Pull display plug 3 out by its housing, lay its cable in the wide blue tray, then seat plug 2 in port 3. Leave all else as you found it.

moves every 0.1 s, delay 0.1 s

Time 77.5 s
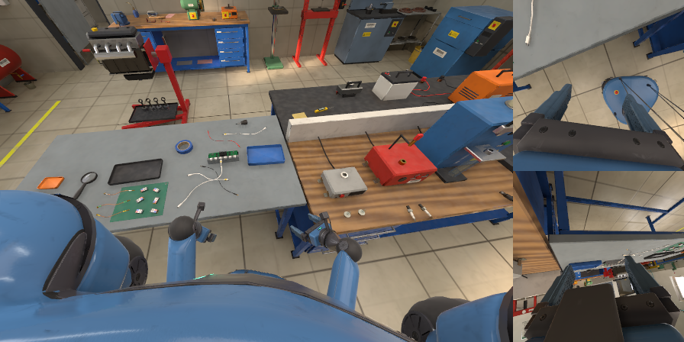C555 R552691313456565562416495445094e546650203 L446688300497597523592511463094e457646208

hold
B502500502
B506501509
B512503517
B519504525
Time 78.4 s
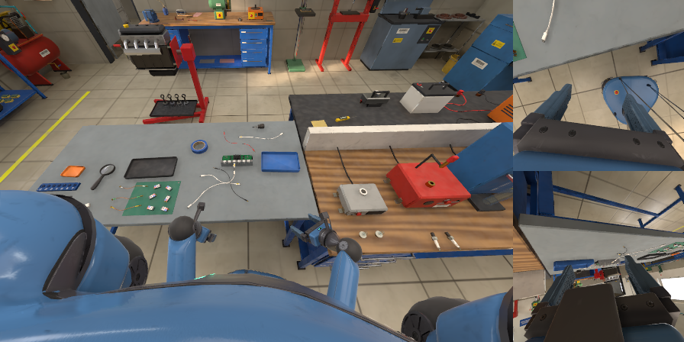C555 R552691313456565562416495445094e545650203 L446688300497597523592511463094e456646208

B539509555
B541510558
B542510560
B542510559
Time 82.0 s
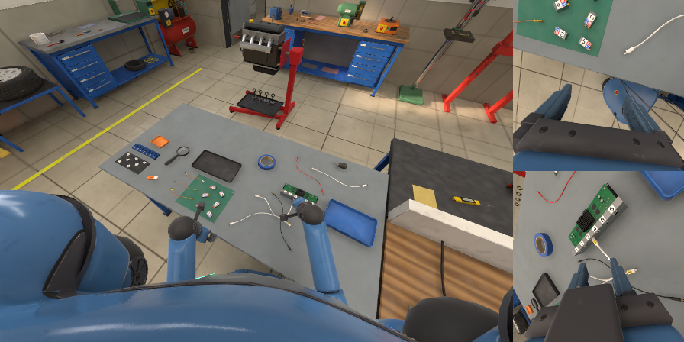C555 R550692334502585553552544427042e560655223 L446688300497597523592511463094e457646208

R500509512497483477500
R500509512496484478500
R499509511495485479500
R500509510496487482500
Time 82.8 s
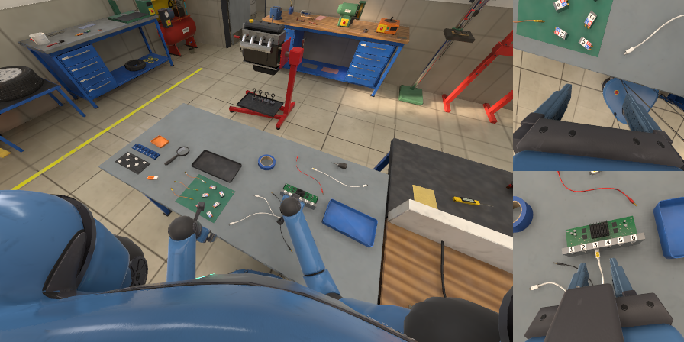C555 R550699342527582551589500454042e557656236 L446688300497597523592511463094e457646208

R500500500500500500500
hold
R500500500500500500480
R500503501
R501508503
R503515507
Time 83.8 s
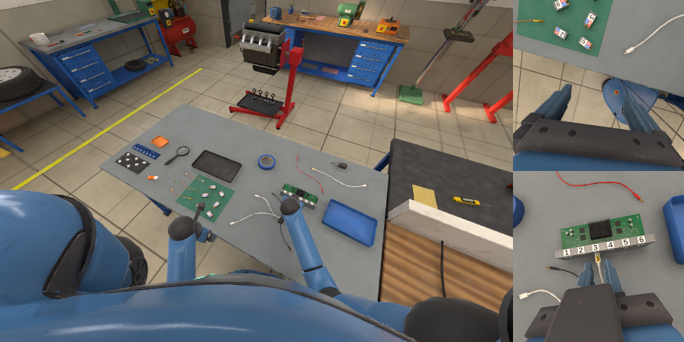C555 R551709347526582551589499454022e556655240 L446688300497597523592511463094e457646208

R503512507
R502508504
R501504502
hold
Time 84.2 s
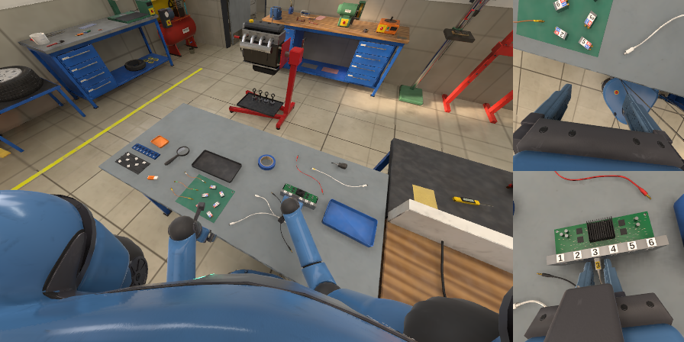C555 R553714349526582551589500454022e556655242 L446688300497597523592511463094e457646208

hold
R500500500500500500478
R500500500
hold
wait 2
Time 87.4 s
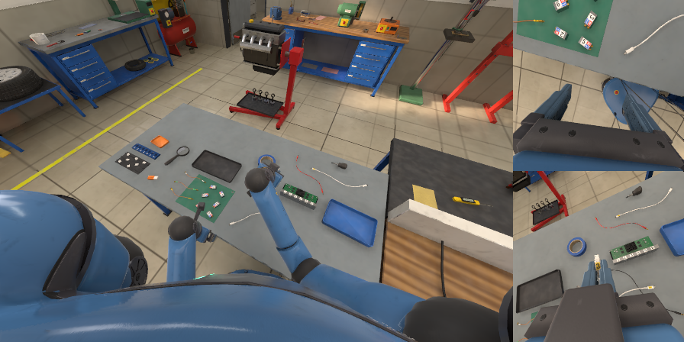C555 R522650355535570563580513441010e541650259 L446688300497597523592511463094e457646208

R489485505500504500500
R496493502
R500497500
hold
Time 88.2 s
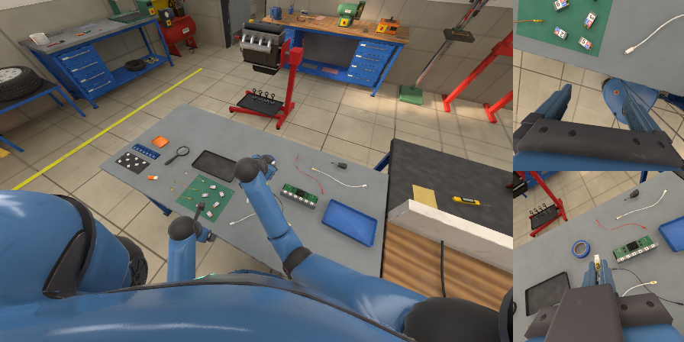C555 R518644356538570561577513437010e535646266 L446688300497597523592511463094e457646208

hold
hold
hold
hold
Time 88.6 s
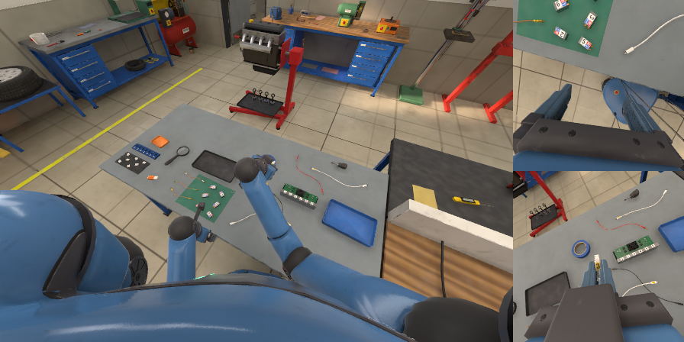C555 R518644356538570561577513437010e535646266 L446688300497597523592511463094e457646208

hold
hold
hold
hold
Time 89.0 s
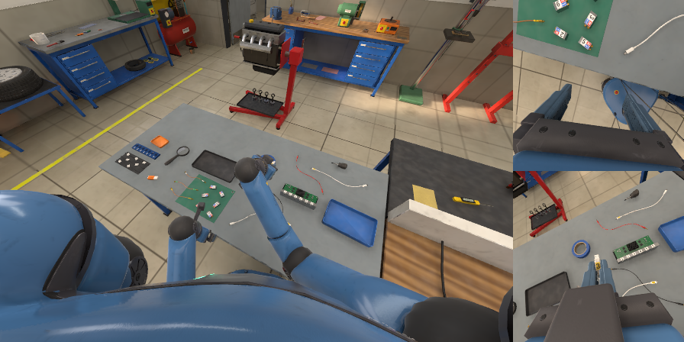C555 R518644356538570561577513437010e535646266 L446688300498597523592511463094e457646208

hold
hold
hold
hold
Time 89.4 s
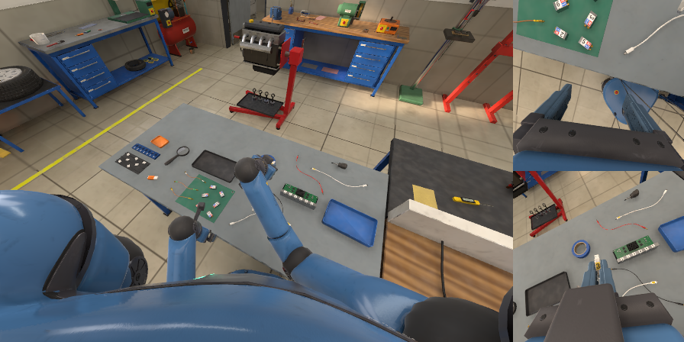C555 R518644356538570561577513437010e535646266 L446688300497597523592511463094e457646208

hold
hold
hold
hold
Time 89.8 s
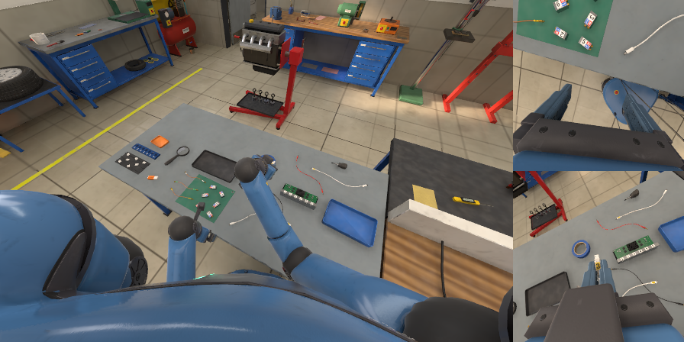C555 R518644356538570561577513437010e535646266 L446688300497597523592511463094e457646208

hold
hold
hold
hold
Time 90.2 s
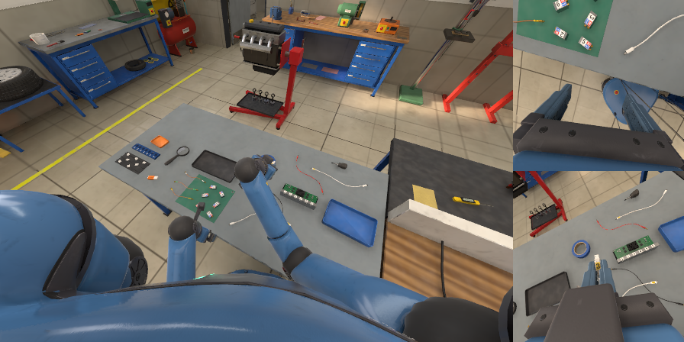C555 R518644356538570561577513437010e535646266 L446688300497597523592511463094e457646208

hold
hold
hold
hold
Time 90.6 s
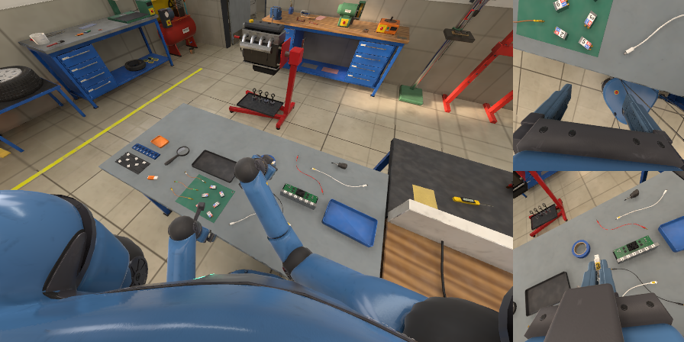C555 R518644356538570561577513437010e535646266 L446688300497597523592511463094e457646208

hold
hold
hold
hold
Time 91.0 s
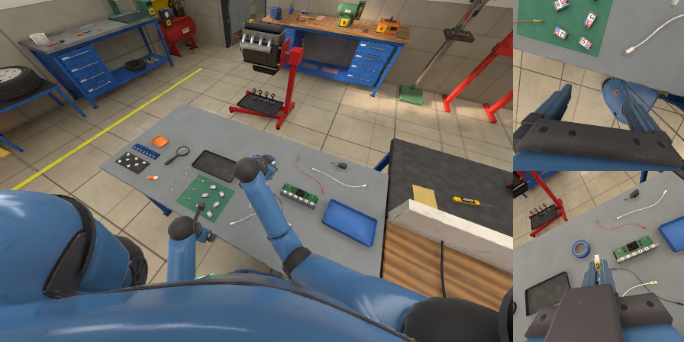C555 R518644356538570561577513437010e535646266 L446688300497597523592511463094e457646208

hold
hold
hold
hold
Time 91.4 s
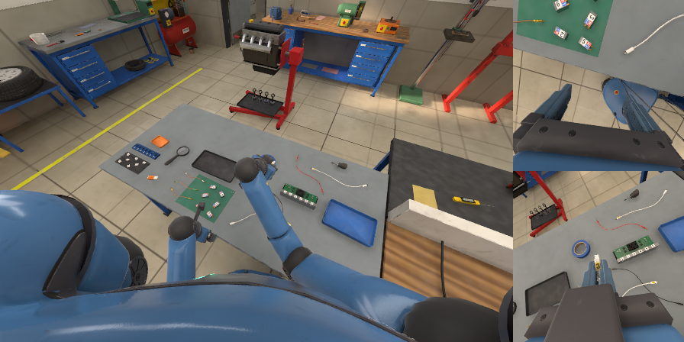C555 R518644356538570561577513437010e535646266 L446688300497597523592511463094e457646208

hold
R503499498
R508499497500501501500
R515499494501502501500
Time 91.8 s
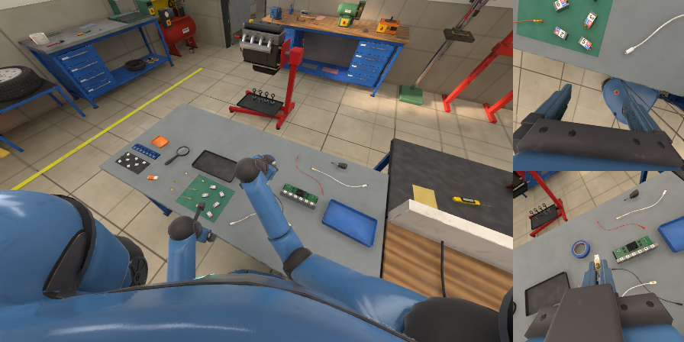C555 R519644356538570561577513437010e535646265 L446688300498597523592511463094e457646208

R521498492502502500500
R528498489502503500500
R535498486502504500500
R542497484502505500500
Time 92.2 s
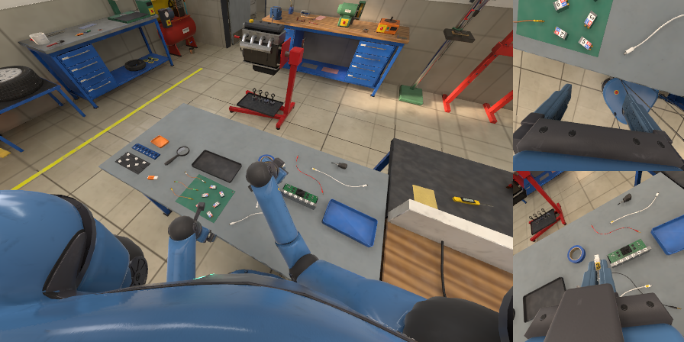C555 R530643352540569561574516434010e540649262 L446688300498597523592511463094e457646208

R547496482502506500500
R552497480502507500500
R554497479502508499500
R555496478502508499500
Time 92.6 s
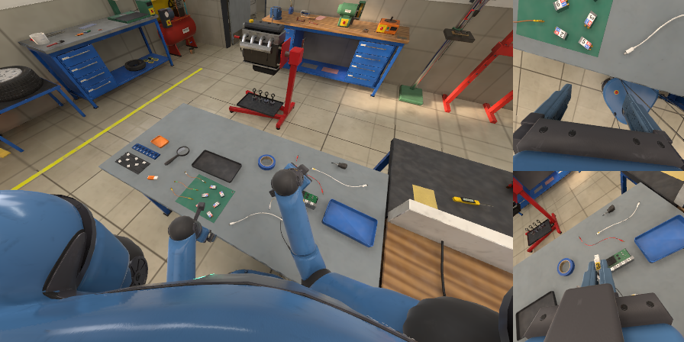C555 R551642344545567559568518429010e549653253 L446688300498597523592511463094e457646208

R555496478501509499500
R554496478501510499500
R553496479500511498500
R553497479500511498500
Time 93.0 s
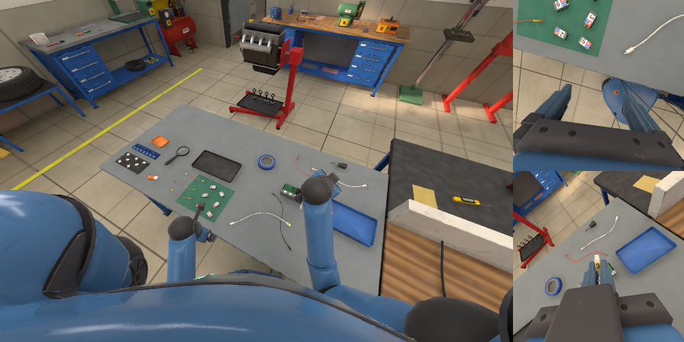C555 R576640334553565554557519420010e556655245 L446688300498597523592511463094e457646208

R553497478500512498500
R554496477499513498500
R555496477499513498500
R555497477499513498500
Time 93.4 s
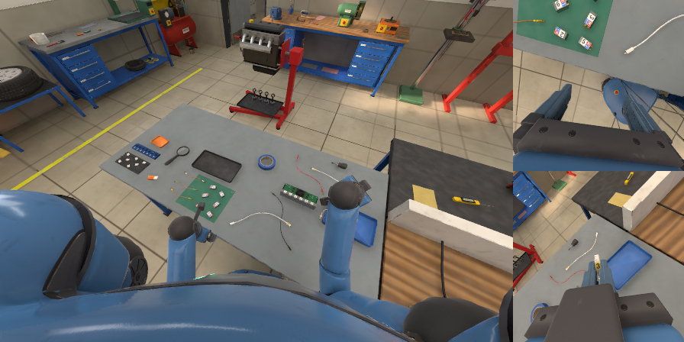C555 R600639324563564543542517411010e559655241 L446688300498597523592511463094e457646208

R555497477498513498500
R552497478498513498500
R548497480498513498500
R542497482498511499500
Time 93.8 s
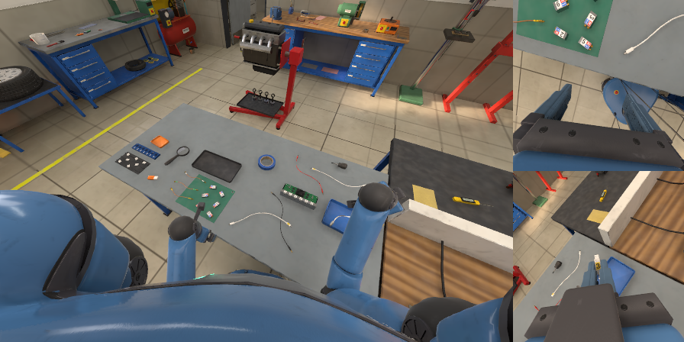C555 R624638314572564528525514404010e562655242 L446688300498597523592511463094e457646208

R536498485499509499500
R529503488499507499500
R522510491499505499500
R516520493499504499500
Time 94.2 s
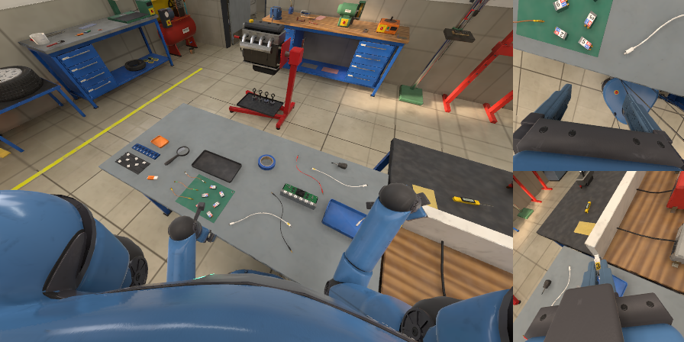C555 R639639308575563518513512402010e565655246 L446688300498597523592511463094e457646208

R510529495499503500500
R504534497499503501500
R497537497498504502500
R492540498497507502500
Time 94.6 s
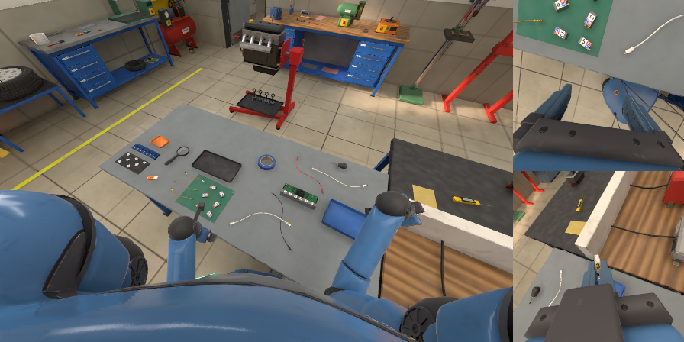C555 R642652306576564512507510401010e563655241 L446688300497597523592511463094e457646208

R489542498497509503500
R487543498496509504500
R486543498496509505500
R486542500497510505500
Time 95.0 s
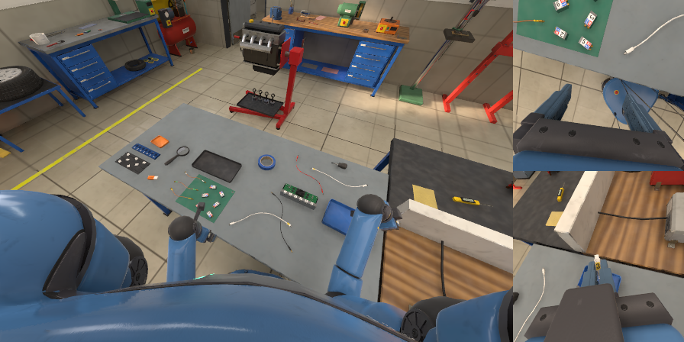C555 R637671305573568498493505400010e561656237 L446688300497597523592511463094e457646208

R487540503497510505500
R488538508499510506500
R488535513501510507500
R488533516501510507500
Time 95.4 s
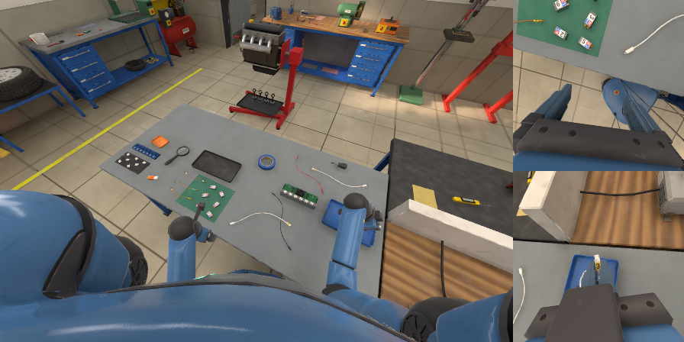C555 R632689307566573485477501403010e562655242 L446688300497597523592511463094e457646208

R488532518502510507500
R488531516503510508500
R489529512503508508500
R489526506504505509500
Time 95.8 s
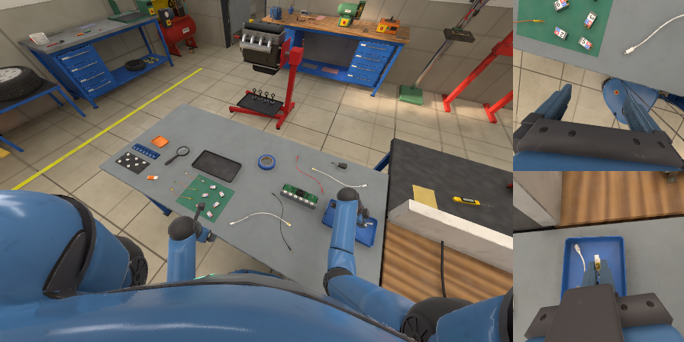C555 R626703314555580478462500407010e566653251 L446688300497597523592511463094e457646208

R488522500505503510500
R489519495505502510500
R490516493504501510500
R492512494504500508500
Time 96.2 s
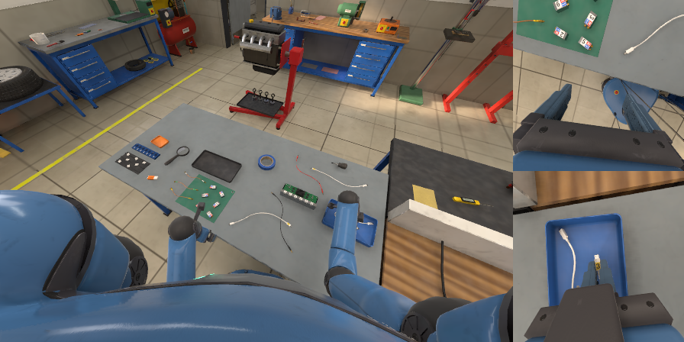C555 R622713314542589481458500409010e567653252 L446688300497597523592511463094e457646208

R495508496503500505500
R497504498
hold
hold
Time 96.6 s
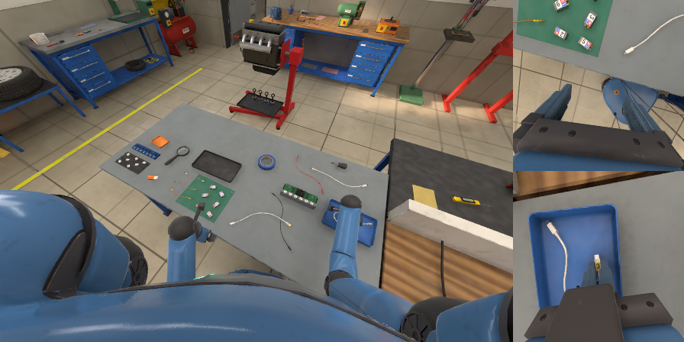C555 R619716312536592484458500409010e566654249 L446688300497597523592511463094e457646208

hold
hold
hold
hold
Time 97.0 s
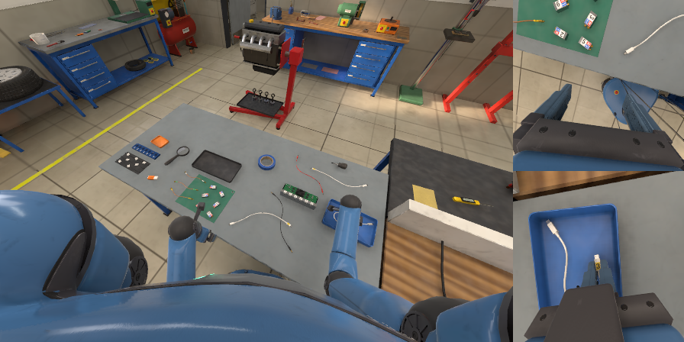C555 R619716312536592484458500409010e566654249 L446688300497597523592511463094e457646208

hold
R500500500500500500512
hold
hold
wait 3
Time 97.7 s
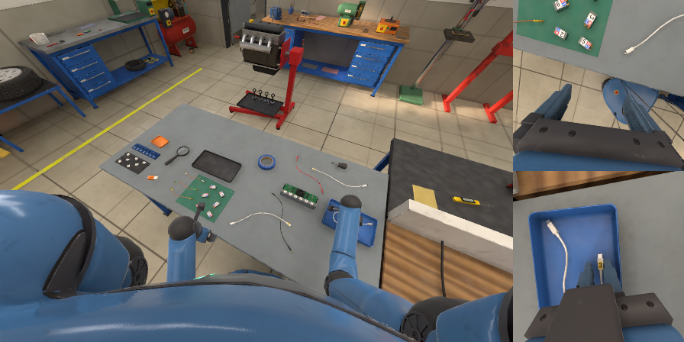C555 R620716312536592484458500409022e566654249 L446688300497597523592511463094e457646208

R500498500
R499494500
R497487501
R495478502
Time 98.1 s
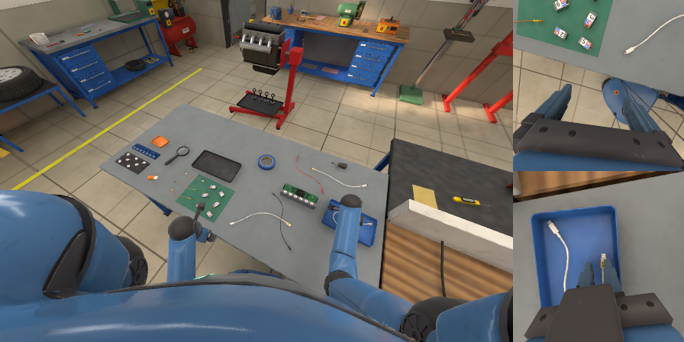C555 R619714312536592484458500409022e566654249 L446688300497597523592511463094e457646208

R491472503501500500522
R486471504502500501500
R479474506504500501500
R469480508507500501500
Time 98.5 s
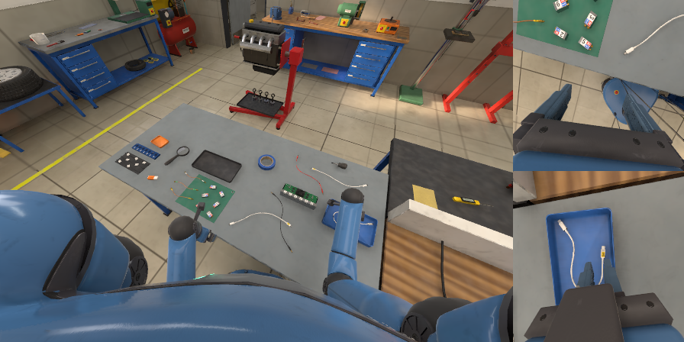C555 R614702314535593486458502409028e565654248 L446688300497597523592511463094e457646208

R461486510510500502500
R455492511511499504500
R453495511510499505500
R454498510508500506500
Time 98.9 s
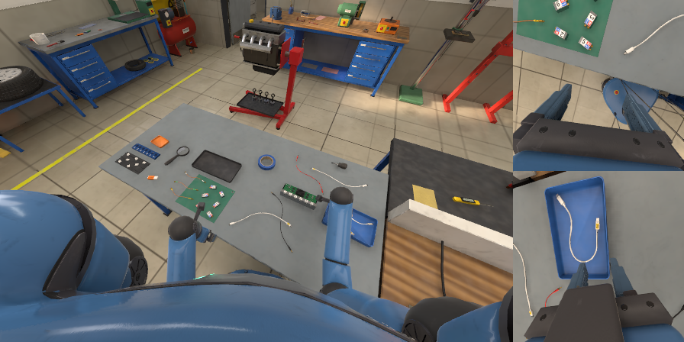C555 R596697319532595501459514410044e561655242 L446688300497597523592511463094e457646208

R455500510507500507500
R453502511506500507500
R451504510504500507500
R451506509503500508500
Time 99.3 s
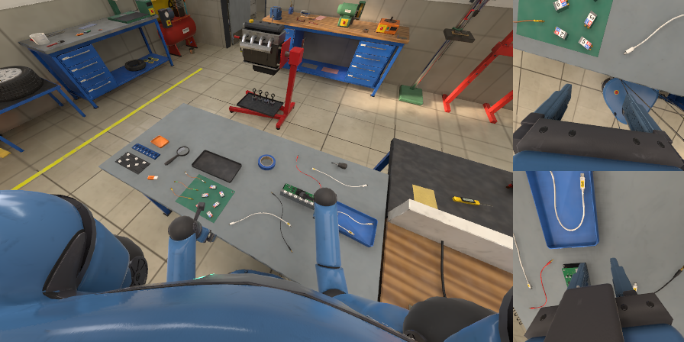C555 R575697323523597510457519412044e559656239 L446688300497597523592511463094e457646208

R450508509502500509500
R450510509500500509500
R451512509498501508500
R451514509496502507500
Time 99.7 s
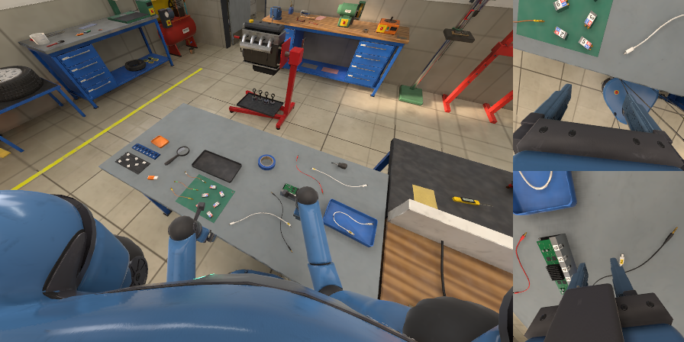C555 R553700327511599511455515412044e557655241 L446688300497597523592511463094e457646208

R452515508495502507500
R459514506495502506500
R467512505495502505500
R477509504496502503500
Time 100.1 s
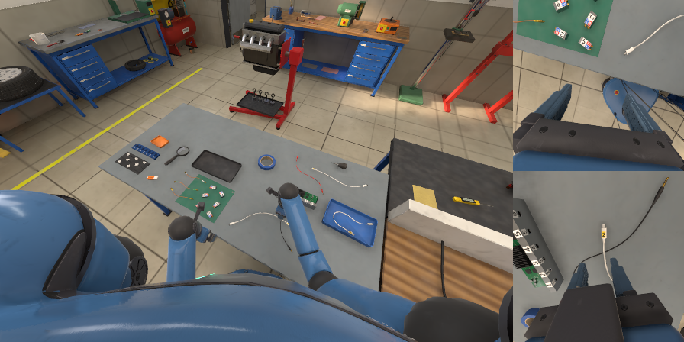C555 R534707329503600504451504413044e554654249 L446688300497597523592511463094e457646208

R486505502497501502500
R494502501
hold
hold
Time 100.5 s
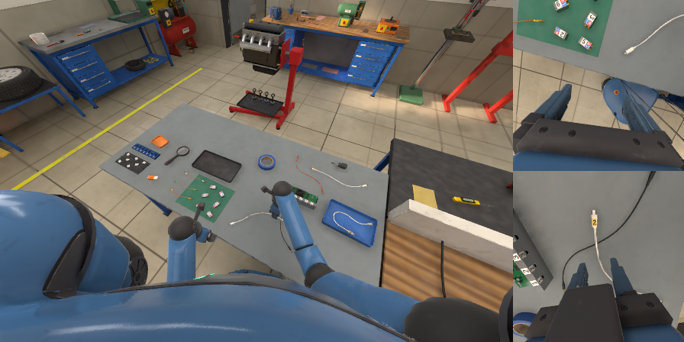C555 R528709330500600500450500413044e552653254 L446688300497597523592511463094e457646208

R501505499500500500478
R501510499
R501515498
R501518499
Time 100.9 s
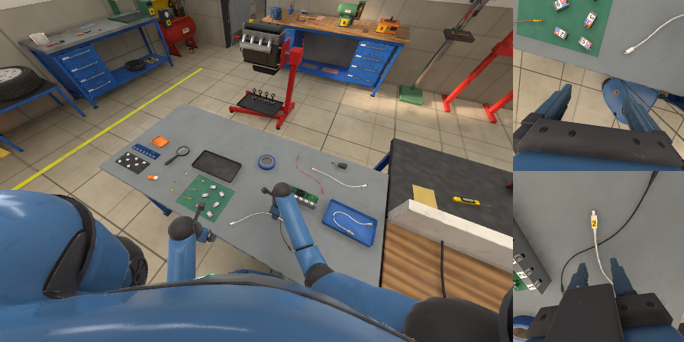C555 R528712330500600500450500413042e552653254 L446688300497597523592511463094e457646208

R501518499
R501514499501500500500
R501509500
R500505500
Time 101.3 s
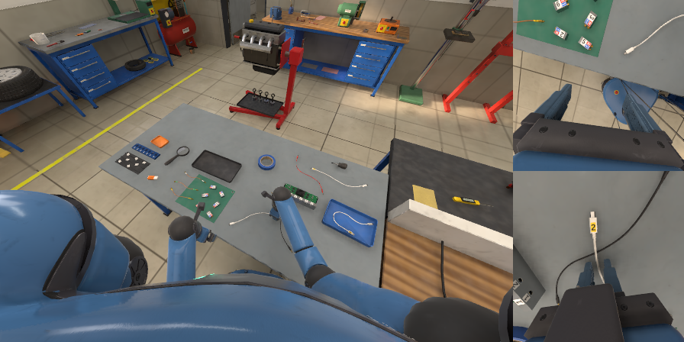C555 R529719330500600500450500413022e552653253 L446688300497597523592511463094e457646208

hold
R500501500
R500501500500500500479
hold
hold
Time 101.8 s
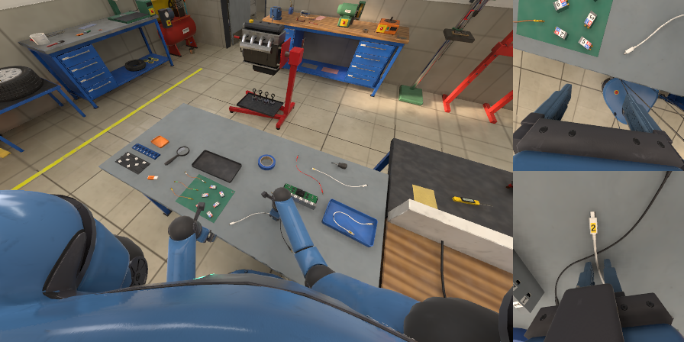C555 R529720330500600500450500413021e552653254 L446688300497597523592511463094e457646208

hold
hold
hold
hold
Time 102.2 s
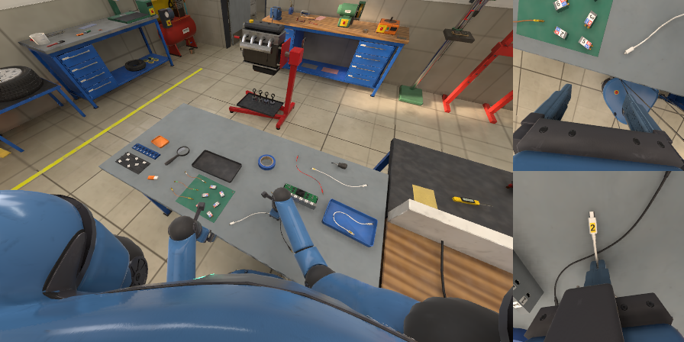C555 R529720330500600500450500413003e552653254 L446688300498597523592511463094e457646208

hold
R500499501 L503497503501503499500
R500496501 L507495506502507498460
R500492501 L512491510503511498460
R498488500501500501500 L516488514505515497460
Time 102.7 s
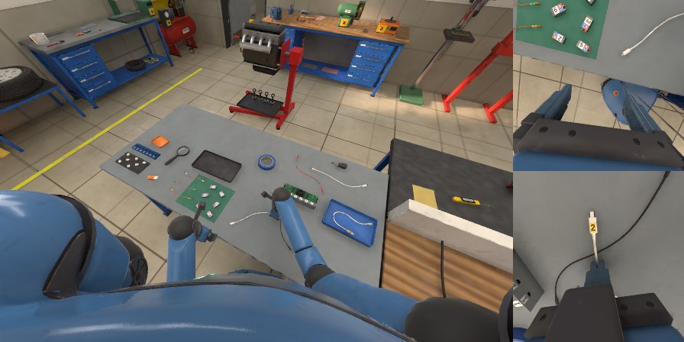C555 R529719330500600500450500413003e552653254 L448687301500597525590510458094e457646209

R495481499503500502500 L520485517507520495500
R492475499504500502500 L524482519508523494460
R489470500505500502500 L525481520509525495466
R487467500506500502500 L525482521510525496500
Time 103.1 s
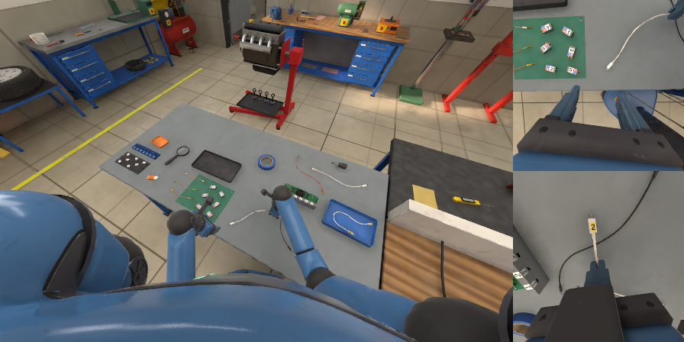C555 R527711330498600504450503413003e552654251 L456680308514594532575510435059e455649214

R483462500508499503500 L524484520509524496500
R478458500509499505500 L523485519509523496500
R475456499509500506500 L524484519510524496500
R474456499509500506500 L525484518510525496500
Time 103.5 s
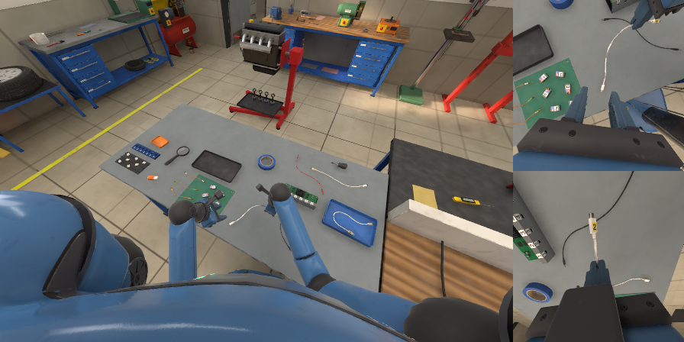C555 R519694330493598517450511414003e552654248 L467673317532587536547518414040e454652222

R472457499508500505500 L524486518510524496500
R470458499507499506500 L523487517511523496500
R470460499506499506500 L522487517511523496500
R472463499506498506500 L523487517511523496500
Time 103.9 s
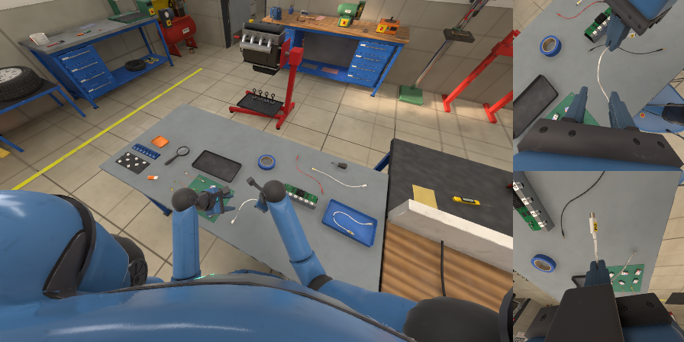C555 R506674329484594529449518416003e550654249 L478666326550579534514532406040e453655234

R478467500506497505500 L523488517511523496500
R485472500506495505500 L523489517511523495500
R491475502508493504500 L523489516510522495500
R497477504509492504500 L522489515510521495500
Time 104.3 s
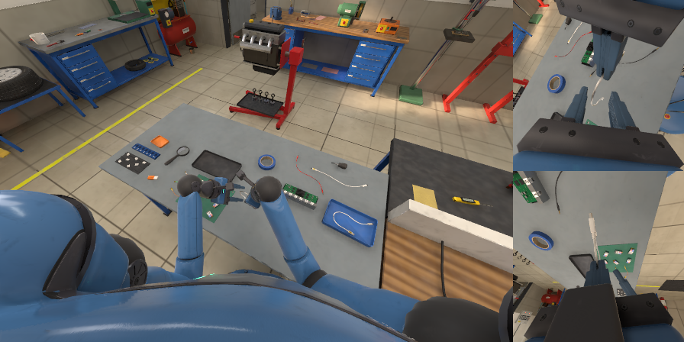C555 R497660329475590537452521415003e546653252 L489661333566570526483547414040e452656247

R505480505511490503500 L521490514510521494500
R513483506513487501500 L521491515509522493500
R518486508514487500500 L522491515509521492500
R520488509515487500500 L522491515509520492500
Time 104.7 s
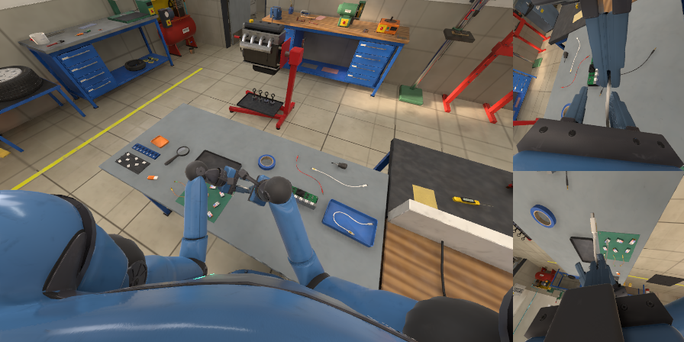C555 R498650331465581546465534413003e549654250 L498657340578561511461562432040e452655262

R521489509516487498500 L520492514507519492500
R523491509516488497500 L519493513506517491500
R524494509516488496500 L519493513506517490500
R525496510517489495500 L520493513505517489500
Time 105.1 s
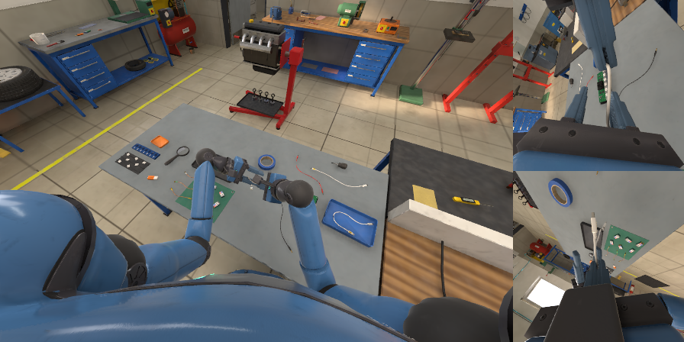C555 R507646335456570556483555418003e554655243 L507653347586550493453574452040e453652276

R526499510517490494500 L519493513503515488500
R527501510517491493500 L518494513501514488500
R524503508515492493500 L518494513500513488500
R520504507512494494500 L519494513499512487500
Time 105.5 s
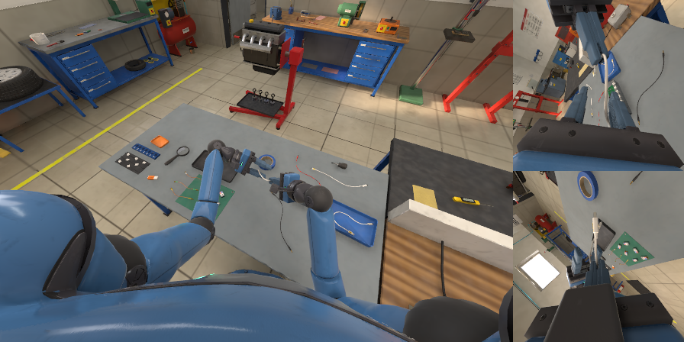C555 R520645340451557567503577436003e558656234 L517650353590532471459586469040e457644294

R517504506509496495500 L521496509499510488500
R514504505508497496500 L523498504499508490500
R510503503506497497500 L522499499499505494500
R506502501503498498500 L520500495499502497500
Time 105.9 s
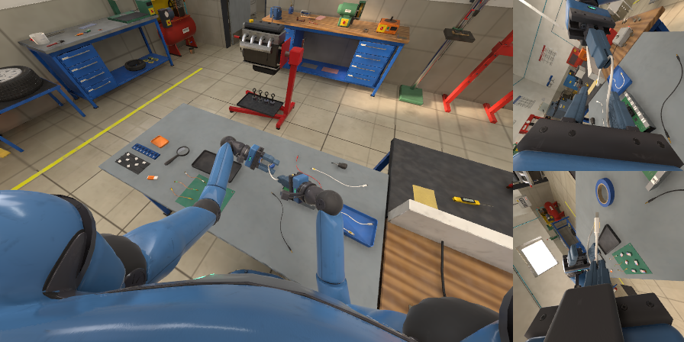C555 R527647342451551571512584447003e559656231 L525649357589517458469591472040e461638302

L516502494
L511502495
L505501497500500500500
L501500499
